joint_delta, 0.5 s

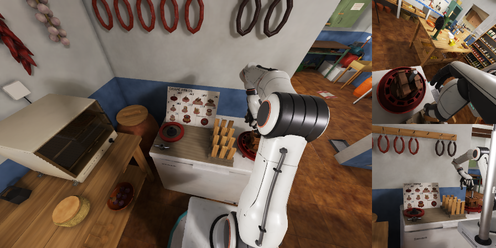R joints 2 28 78 -65 124 97, 589 -109 1106, 5 3 -100, -77 -64 -6, 58, tips 22 26 176, 34 106 178, 9 106 178, -14 57 94, -30 56 84. Torso joints 569. Base. Head 12 46. Camera 21 173 1637, 68 14 -72, 20 -98 0

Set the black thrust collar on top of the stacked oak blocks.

R335440629527284457501t500500500i500501500m500500500r500500500l501500500 B500500500 E500500
